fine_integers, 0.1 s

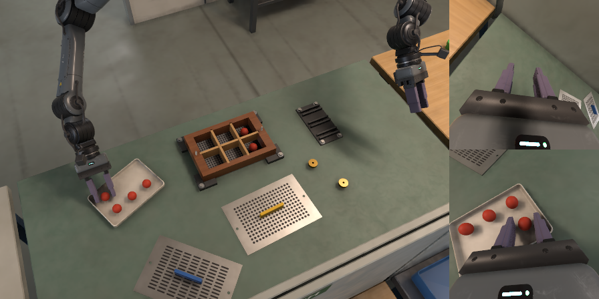R 360 -583 23, 76 0 -65, 0 -100 0, 39. L 564 349 209, 77 -4 -64, 25 -90 35, 42. Base. Camera 994 -465 1087, -50 22 -84, 41 91 0
35962,-58279,2294,-28511,54,-13158,3930,56449,34866,20853,26032,5656,12044,4180,0,0,0

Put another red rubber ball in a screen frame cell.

36003,-58188,2295,-28511,61,-13153,1930,56443,34876,20835,26033,5657,12041,4180,2,1,0
